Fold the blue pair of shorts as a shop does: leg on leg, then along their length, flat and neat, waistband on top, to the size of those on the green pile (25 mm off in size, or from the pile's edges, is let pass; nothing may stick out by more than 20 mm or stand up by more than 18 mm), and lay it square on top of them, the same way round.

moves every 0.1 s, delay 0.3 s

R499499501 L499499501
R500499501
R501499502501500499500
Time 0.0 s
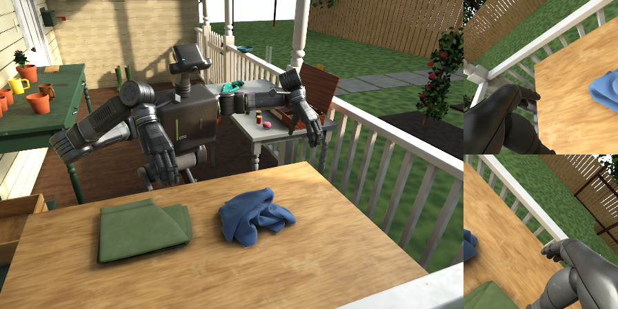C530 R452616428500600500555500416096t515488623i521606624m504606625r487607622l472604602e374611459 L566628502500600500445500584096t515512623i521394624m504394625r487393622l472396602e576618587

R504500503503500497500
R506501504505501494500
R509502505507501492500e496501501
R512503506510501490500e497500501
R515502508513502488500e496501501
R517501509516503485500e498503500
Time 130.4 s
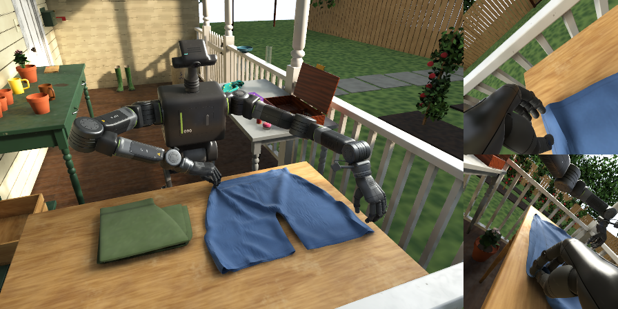C530 R480684510534594508592466521000t515554619i528555625m502559626r487550622l472552609e376612480 L615679449500600500461500592036t515479624i521428625m504428625r488427622l473425609e576636544

L499501501
hold
hold
hold
L499499501
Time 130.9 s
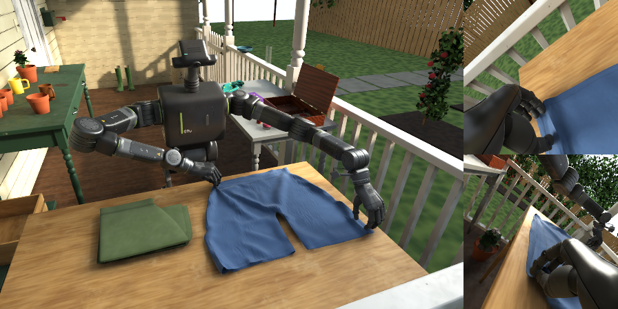C530 R480684510534594508592466521000t515554619i528555625m502559626r487550622l472552609e376612480 L615684449500600500461500592036t515479624i521428625m504428625r488427622l473425609e575638543

hold
L499500501
L498500501
L498501501
L499500501
L499500501
L499500500
L499500501
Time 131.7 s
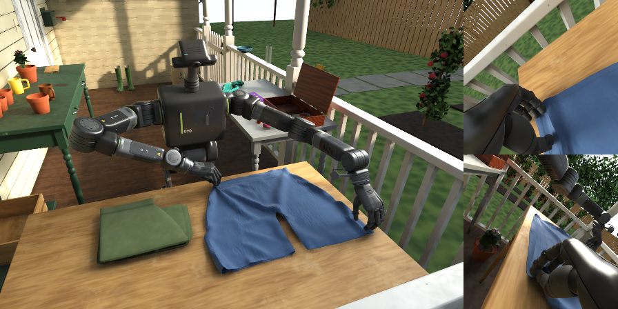C530 R480684510534594508592466521000t515554619i528555625m502559626r487550622l472552609e376612480 L615685449500600500461500592036t515479624i521428625m504428625r488427622l473425609e575638543

L499500501
hold
hold
hold
L499499501
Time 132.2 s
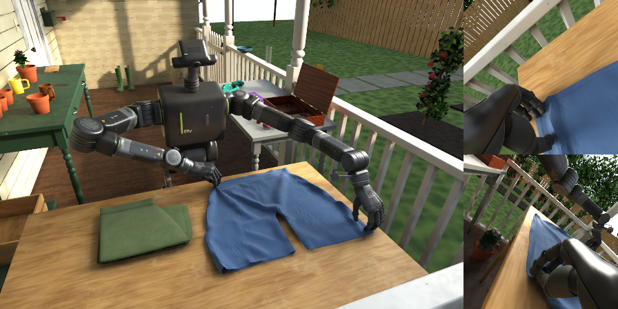C530 R480684510534594508592466521000t515554619i528555625m502559626r487550622l472552609e376612480 L615686449500600500461500592036t515479624i521428625m504428625r488427622l473425609e575639543

L501500501
L503500501500501499500
L504499502
L505500502
L506500503
L506500503
L506500503m500499500
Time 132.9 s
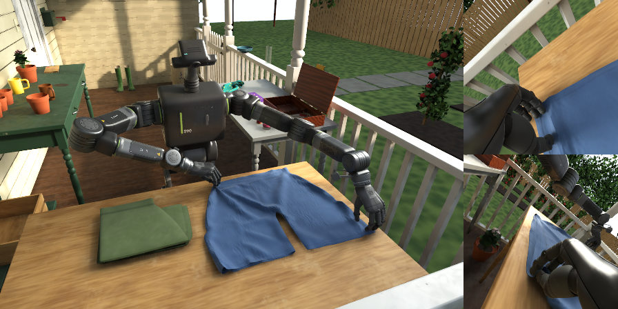C530 R480684510534594508592465521000t515554619i528555625m502559626r487550622l472552609e376612480 L617686449501600500462500592036t515479624i521428625m504428625r488427622l473425609e575638542

L507500502
L507500503
L507500503
L506500503
L504500502t499499500i500499501m500499501
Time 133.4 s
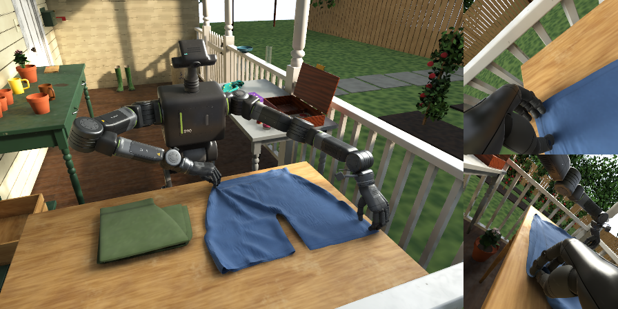C530 R480684510534594508592465521000t515554619i528555625m502559626r487551622l472552609e376612480 L620686450500600500462500592036t515479624i521428625m504428625r488427622l473425609e573637540

L502500502
hold
hold
Li499498500
hold
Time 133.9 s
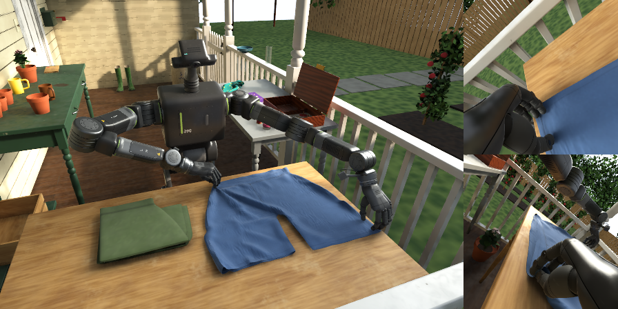C530 R480684510534594508592465521000t515554619i528555625m502559626r487551622l472552609e376612480 L622686450501600500462500592036t515479624i521428626m504428626r488427622l473425609e572636538

hold
L499492502i500498500
L498483502t499500500
L495472502500502500500i500499500
L490465503500504500500i500501499m500501499
L484466502500507499500
L479472500501509498500i500501500
L473476497501511498500
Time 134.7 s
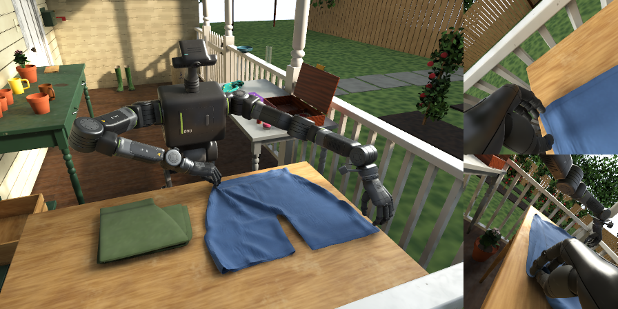C530 R480684510534594508592466521000t515554619i528555625m502559626r487550622l472552609e376612480 L621677451501600500464500593037t515478624i521427626m504427626r488427622l473425609e575633541

L466477495500512498500
L460479493500512498500
L455480491500512497500e501496501
L450482489500512497500t501500500e499495497
L449484488501511497500
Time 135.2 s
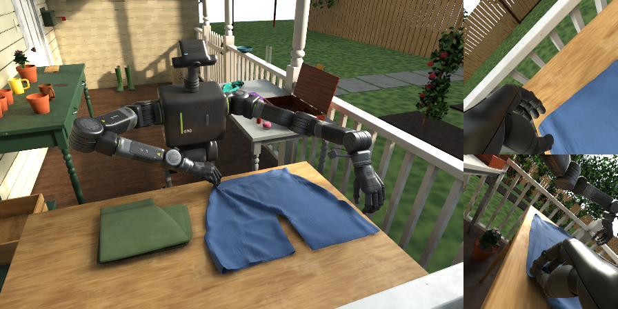C530 R480684510534594508592466521000t515554619i528555625m502559626r487551622l472552609e376612480 L607665449505600500482501598036t514479624i521428625m504428625r488427622l473425609e578632546

L447486486501511498500
L447487485500511498500
L447490485500512498500
L448492486500512497500
L450494486500512497500
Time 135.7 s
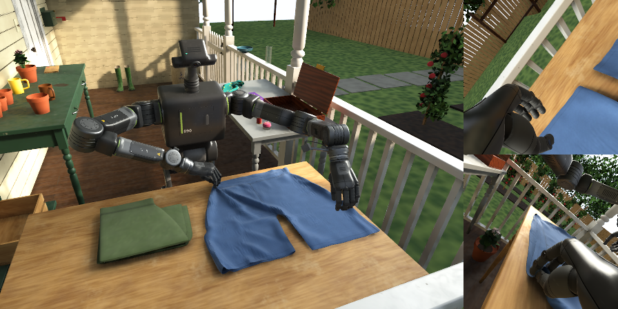C530 R480685510534594508592466521000t515554619i528555625m502559626r487551622l472552609e376612480 L581657443510600499503501600036t515478624i521428625m504428625r488427622l473425609e575630542

L454496485500511497500e485496482
L456498485500511498500e484496482
L456500485499511498500e483498482
L454502485499511498500
L454503485499511498500
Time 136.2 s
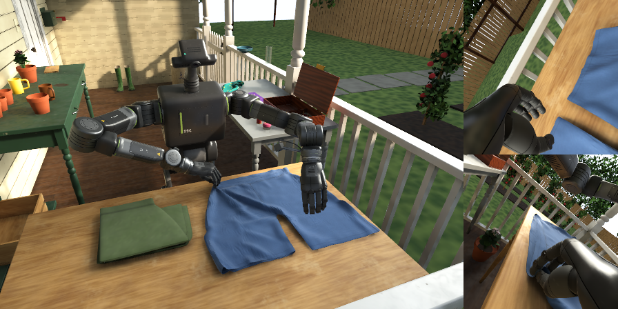C530 R480684510534594508592465521000t515554619i528555625m502559626r487551622l472552609e376612480 L556655435515599497523500597036t515478624i521428625m504428625r488427622l473425609e568629533

L454505484498512498500
L454506483498512498500
L454508483498511498500
L455509483499511497500
L456511483499511497500
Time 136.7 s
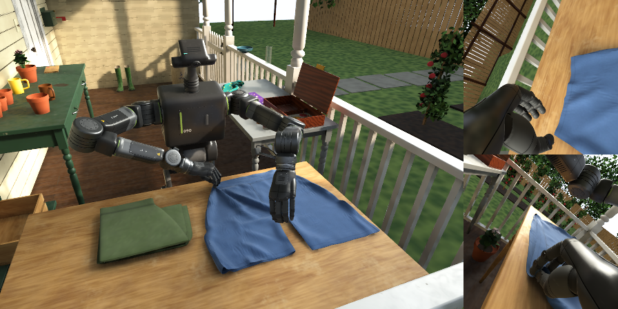C530 R480685510534594508592465521000t515554619i528555625m502559626r487551622l472552609e376612480 L532658427517598491543501590036t515478624i521428625m504428625r488427622l473425609e557630524

L458511483498511498500
L459513483498511498500
L463514483498511498500
L466514483498512498500
L469516484498511498500e460493486
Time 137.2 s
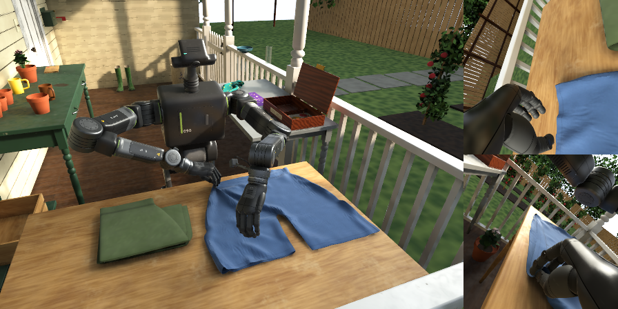C530 R480684510534594508592465521000t515554619i528555625m502559626r487551622l472552609e376612480 L509664418519597486560500580036t515478624i521428625m504428625r488427622l473425609e540631515

L475517486499509498500e459490489
L482518488499507499500e456491491
L487516491499505500500e448490493
L493511497499503500500e452490496
Le472493498
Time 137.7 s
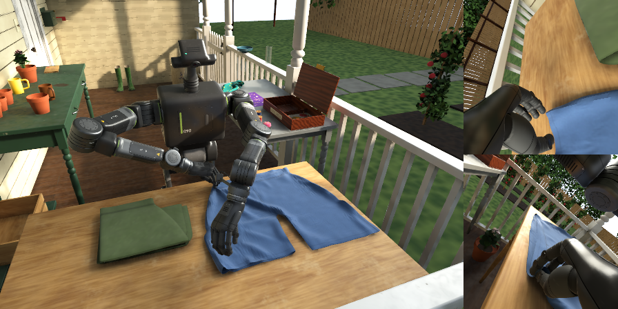C530 R480685510534594508591465521000t515554619i528555625m502559626r487551622l472552609e376612480 L495672410519596481573499569036t515478624i521428625m504428625r488427622l473425609e524629510

hold
hold
hold
hold
hold
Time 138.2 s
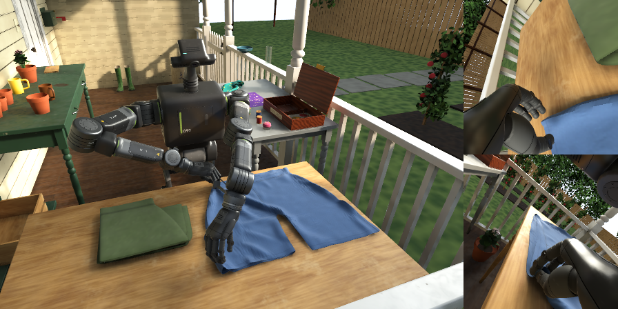C530 R480684510534594508591465521000t515554619i528555625m502559626r487551622l472552609e376612480 L492676408518596479575500566036t515478624i521428625m504428625r488427622l473425609e506625509

L501501502499501500500e515508500
L501504503498502499500
L502509504497503498500
L500512505497504497500
L499514506496504497500
L499513505496504497500
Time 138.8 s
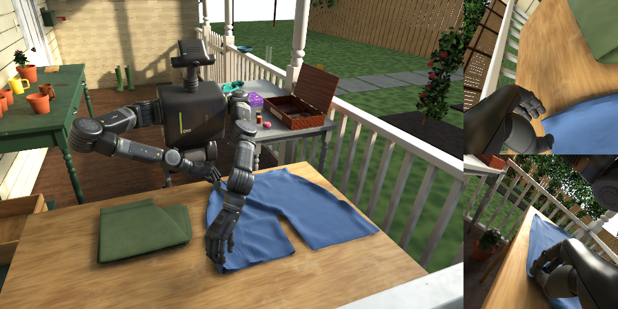C530 R480685510534594508591465521000t515554619i528555625m502559626r487551622l472552609e376612480 L492678408519596477576500565036t515478624i521428625m504428625r488427622l473425609e516630509

L501511504497504498500e510506502
L500508503498503499500e505503501
Le503502501
hold
hold
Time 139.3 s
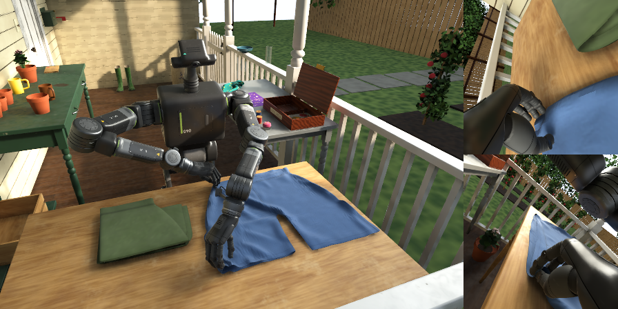C530 R480684510534594508591465521000t515554619i528555625m502559626r487551622l472552609e376612480 L492685409522593471581500559036t515478624i521428625m504428625r488427622l473425609e523635510

hold
hold
L501499503
L502498503
hold
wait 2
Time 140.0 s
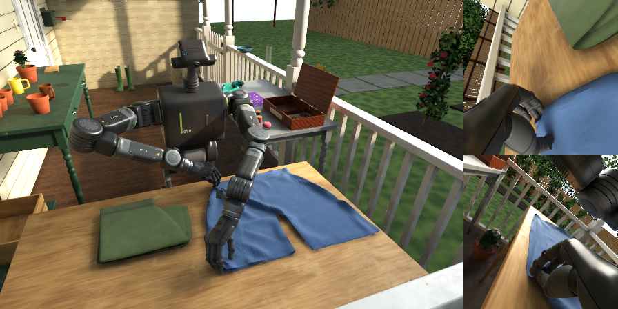C530 R480684510534594508591465521000t515554619i528555625m502559626r487551622l472552609e376612480 L492685409522593470581500558036t515478624i521428625m504428625r488427622l473425609e524636510

hold
L500500502
L500501502
L501502502
L501502502
L501502502
hold
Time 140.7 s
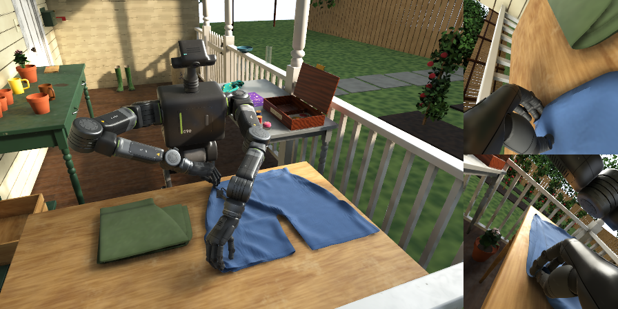C530 R480684510534594508591465521000t515554619i528555625m502559626r487551622l472552609e376612480 L493686409522593470581500559036t515478624i521428625m504428625r488427622l473425609e524636511

L501502501i501500500
hold
hold
hold
hold
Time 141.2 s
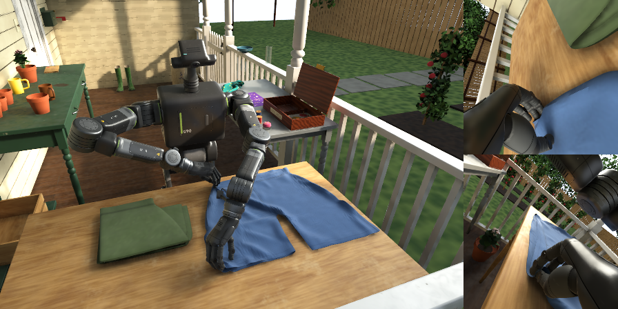C530 R480684510534594508591465521000t515554619i528555625m502559626r487551622l472552609e376612480 L492686409521593470581501559035t515478624i520428625m504428625r488427622l473425609e524636511

Lt500496499i500501500r500505500l500505500
Lt501487497i500506499m500503499r500506500l500506500
Lt501478494i500511498m500505499
Lt502478494i500513498m500506499
Lt502477491i500515496m500508498r500503500l500503500
Lt501487495i500510497r500504500l500504500
Lt501493498m500505499r500505500l500505500
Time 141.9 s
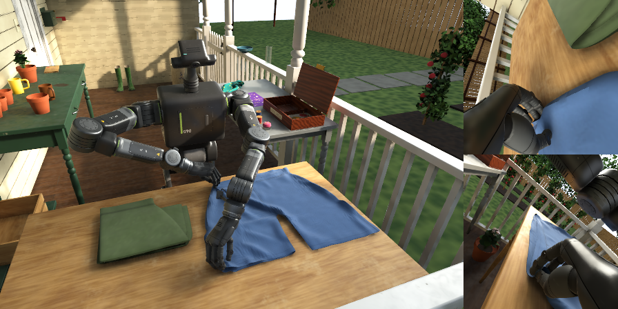C530 R480685510534594508591465521000t515554619i528555625m502559626r487551622l472552609e376612480 L492686409521593470581501559015t516463621i520434624m504432624r488432622l473430609e523636510

L501501502t500497500i500506499m500503500r500504500l500504500
Lt500501502i500504500m500502501r500503500l500504500
Lt499504502i500503500m500501501r500503500l500503500
Lt499504502r500503500l500503500
Lt499504502i500502500r500503500
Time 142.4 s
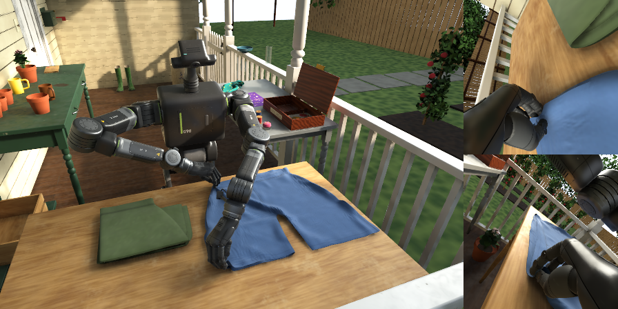C530 R480684510534594508591465521000t515554619i528555625m502559626r487551622l472552609e376612480 L492686409521593470581501559001t517455619i520440624m504438624r488438622l472437609e523636511

Lt500498500i500504500m500502500l500502500
Lt501491497i500507498m500504499
Lt502481492i500512496m500507498r500501500l500502500
L502502502t503480490i500513495m500507498r500502500
Lt504475486i500517493m501508497l500502500
Lt504473485i499518493m501509497r500502500
Lm501509496r500502500l500502500
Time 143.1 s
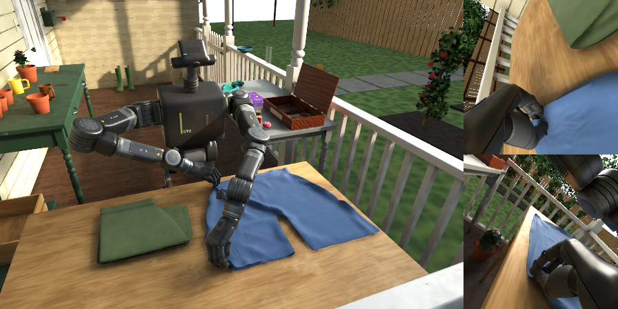C530 R480684510534594508591465521000t515554619i528555625m502559626r487551622l472552609e376612480 L492686409521593470581501559000t516456621i521442624m504441624r488442622l472441609e523636510

Lt503473484i498519492m500510496
Lt504472484i499520492m500510496r500502500l500502500
hold
L502501502
L501500502t505472484i504521492m501510496r500501500
